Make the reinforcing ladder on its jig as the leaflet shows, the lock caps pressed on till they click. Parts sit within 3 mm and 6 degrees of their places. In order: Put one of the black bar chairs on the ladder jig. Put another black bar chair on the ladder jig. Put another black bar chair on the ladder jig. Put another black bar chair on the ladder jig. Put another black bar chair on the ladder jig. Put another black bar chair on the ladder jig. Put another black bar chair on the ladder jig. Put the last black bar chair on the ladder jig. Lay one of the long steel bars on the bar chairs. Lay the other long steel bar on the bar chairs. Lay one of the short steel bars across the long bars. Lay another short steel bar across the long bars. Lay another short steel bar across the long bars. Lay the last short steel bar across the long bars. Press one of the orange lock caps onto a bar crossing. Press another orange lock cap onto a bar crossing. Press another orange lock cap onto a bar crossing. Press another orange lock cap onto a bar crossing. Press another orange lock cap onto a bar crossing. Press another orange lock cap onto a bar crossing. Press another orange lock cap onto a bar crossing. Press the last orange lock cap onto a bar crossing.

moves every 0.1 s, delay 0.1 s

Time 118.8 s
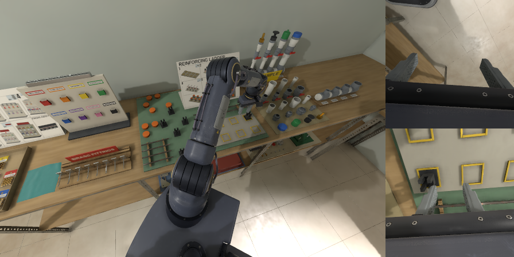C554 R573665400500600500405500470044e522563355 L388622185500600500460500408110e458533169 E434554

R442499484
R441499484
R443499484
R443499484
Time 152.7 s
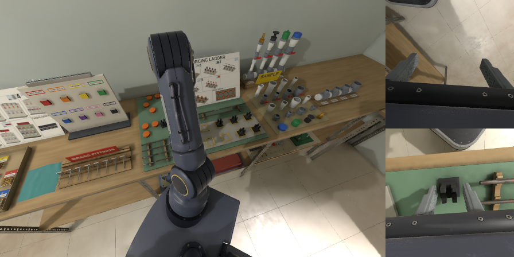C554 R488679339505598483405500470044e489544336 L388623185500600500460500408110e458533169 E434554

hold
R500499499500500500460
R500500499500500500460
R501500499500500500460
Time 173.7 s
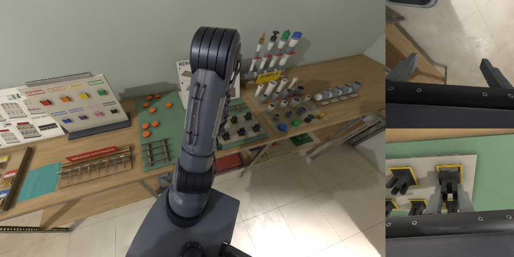C554 R526671359501596528405509470024e512539329 L388622185500600500460500408110e458533169 E434554

Re489502505
R501503500
R501506500
R501507500
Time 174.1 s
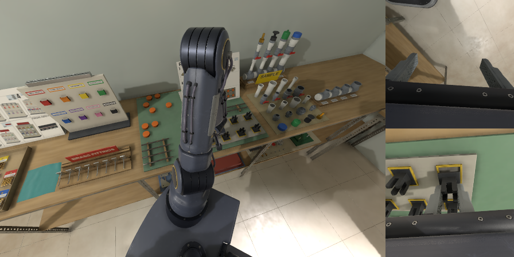C554 R526672359501596528405509470024e508540333 L388623185500600500460500408110e458533169 E434554

R501506500
R500504499499500500500
R499503498497500501500
R499502499495500503500
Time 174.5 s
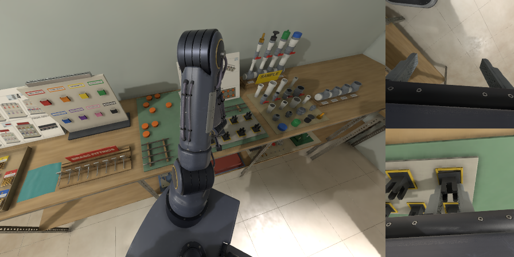C554 R526674359501596527405509470024e507542336 L388623185500600500460500408110e458533169 E434554

R500503501492500505500e501504505
R501504501491500505500
R501503500494500503500
hold
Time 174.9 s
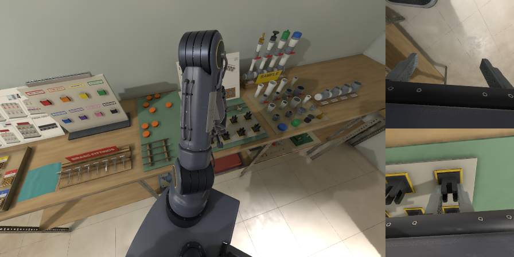C554 R526675359495598517405500469024e506544338 L388623185500600500460500408110e458533169 E434554

hold
hold
R500501499499500500520
hold
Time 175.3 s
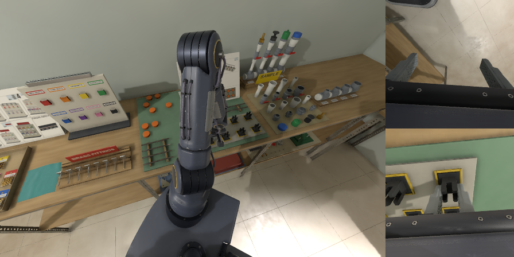C554 R527675359495598517405500470024e506544338 L388623185500600500460500408110e458533169 E434554

hold
hold
hold
hold
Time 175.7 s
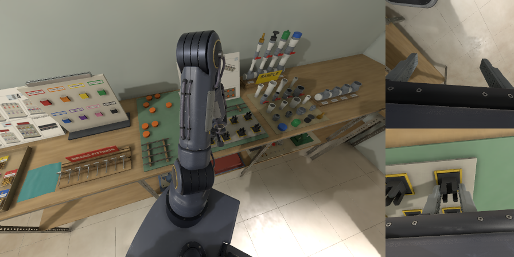C554 R526675359495599516405500469043e506544339 L388623185500600500460500408110e458533169 E434554

R500496499500501500500
R500487499500505500500
R501478501499510501500
R503477506499515501500
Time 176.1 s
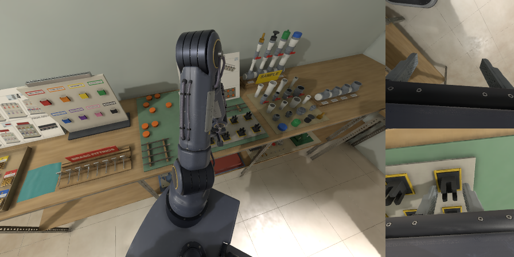C554 R526672359496599516403500474044e505540333 L388622185500600500460500408110e458533169 E434554

R507482512498518501500
R509490519498520501500
R511497524498519501480
R512500526498519501500
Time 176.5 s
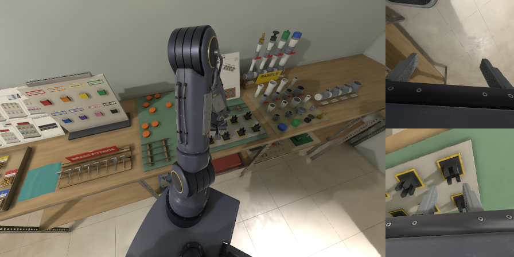C554 R529666365498599514400498499044e500541334 L388623185500600500460500408110e458533169 E434554

R513500525498519501500
R512499525498519501500
R512500526498519501500
R511500525499519501500
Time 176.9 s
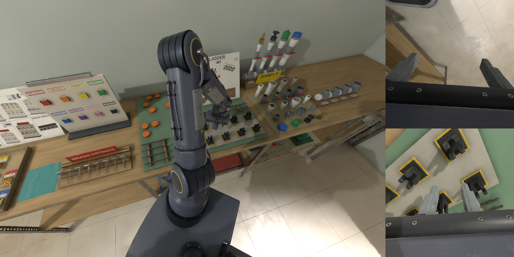C554 R534666376500599511403497526025e493548343 L388622185500600500460500408110e458533169 E434554

R512500525499519501500
R512499525498518502500
R512500526498519502500
R512500525499519501500e493524520
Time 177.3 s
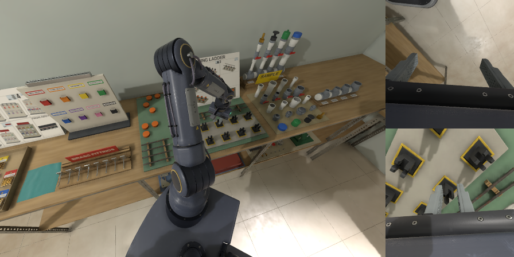C554 R539666387501600508414497551024e489557351 L388622185500600500460500408110e458533169 E434554

R512499525499518501500
R512499526498519501500
R512499526498519501500
R512500525498519501500
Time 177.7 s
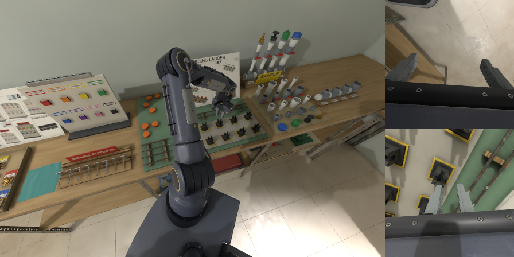C554 R543666398501600505431497573024e488567359 L388623185500600500460500408110e458533169 E434554

R512499524499518501500
R511499525499519501500
R511501524499519501500
R509506519498518501500
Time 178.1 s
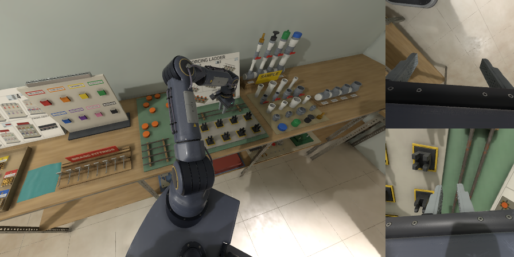C554 R548666408501600502453499588024e491577364 L388623185500600500460500408110e458533169 E434554

R507510514499515501500
R504507507500509500500
R501502502500503500500
hold
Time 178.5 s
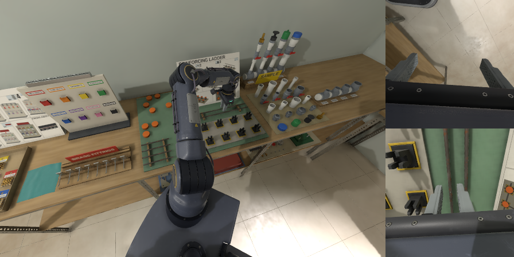C554 R550670413500600500470500595024e494582367 L388623185500600500460500408110e458533168 E434554

hold
R501499499
hold
R501498499e498502500
hold
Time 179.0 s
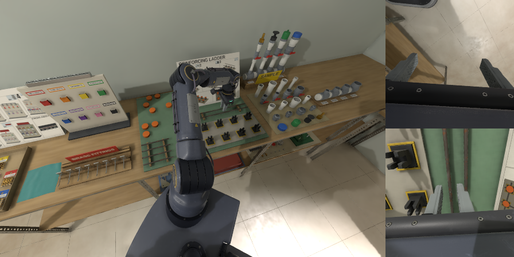C554 R550669414500600500470500595024e494582367 L388623185500600500460500408110e458533169 E434554

R501498499
hold
hold
R500501499
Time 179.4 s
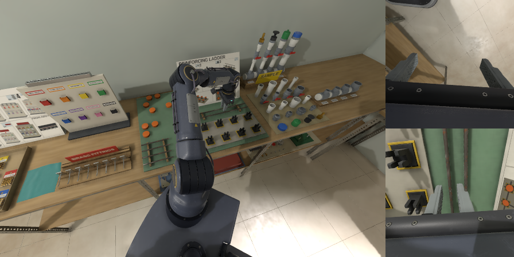C554 R550669414500600500470500595024e494583367 L388622185500600500460500408110e458533169 E434554

R500508499
R500516498
R500522498
R500523499
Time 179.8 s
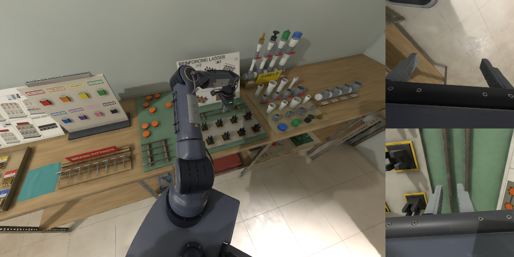C554 R550675413500600500470500595024e494586368 L388622185500600500460500408110e458533169 E434554

R500519499501500500500
R500513499
hold
R500501499
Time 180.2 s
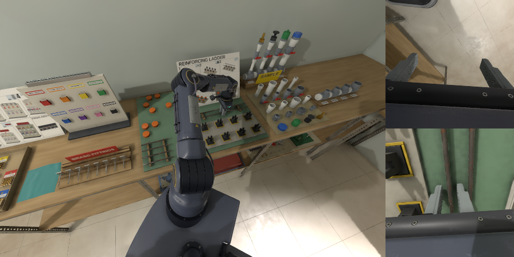C554 R550681413500600500470500595024e495589369 L388622185500600500460500408110e458533169 E434554

hold
R500499499500500500476
hold
hold
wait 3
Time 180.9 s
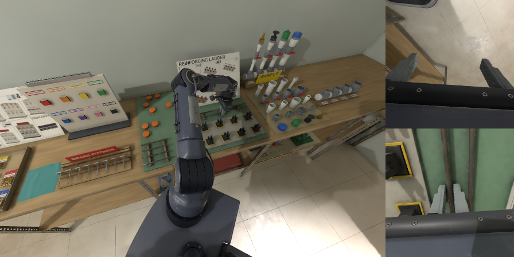C554 R550681413500600500470500595007e495589369 L388622185500600500460500408110e458533169 E434554

hold
hold
R501491497
R502477493e496486495
R505467481e494476491
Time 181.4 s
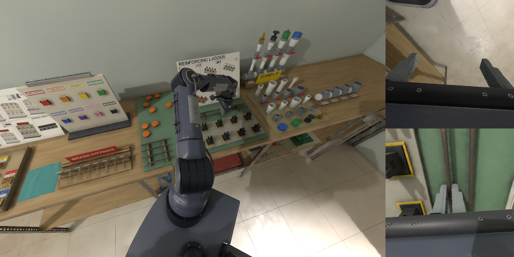C554 R550677412500600500469500595007e494586368 L388622185500600500460500408110e458533168 E434554

R509468464e495469488
R511478455
R510489458
R507496469
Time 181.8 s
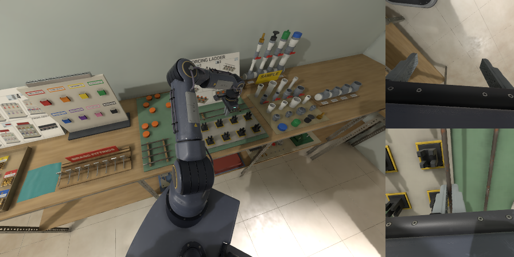C554 R554668397500600501470499595007e493574364 L388623185500600500460500408110e458533169 E434554

R503499485
hold
hold
R501499499
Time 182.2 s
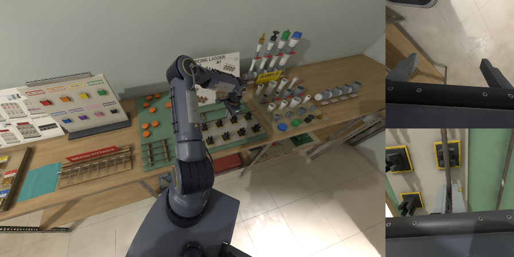C554 R555668393500600500470500595007e493573363 L388623185500600500460500408110e458533169 E434554

R501502499
R501507500
R500511500
R500512500
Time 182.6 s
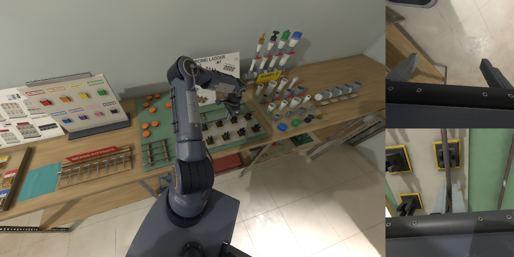C554 R555671394500600500470500595007e494575364 L388623185500600500460500408110e458533169 E434554

R500511499
R501510499
R501508499
hold
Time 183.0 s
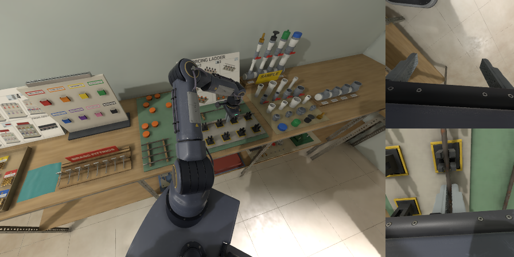C554 R555676394500600500470500595007e494577365 L388623185500600500460500408110e458533169 E434554

hold
hold
hold
R500500499500500500525
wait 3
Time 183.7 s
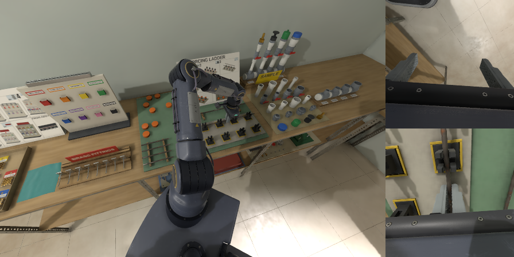C554 R555676394500600500470500595021e494577365 L388623185500600500460500408110e458533169 E434554

hold
hold
R497492501
R492479503e490490494
